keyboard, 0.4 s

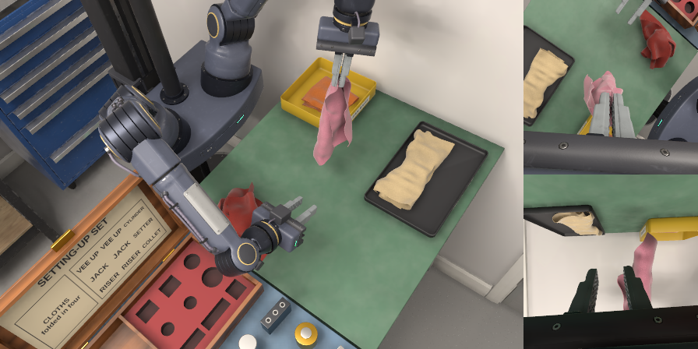R 0 929 526, 62 38 69, -76 6 65, 30. L 83 704 689, -16 97 -20, -98 -13 15, 3. Camera 1091, -9 83 55, 99 10 0

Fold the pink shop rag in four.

R> d14 f7 w23 i11 e3 l7 L> k2 e9 l2 x3
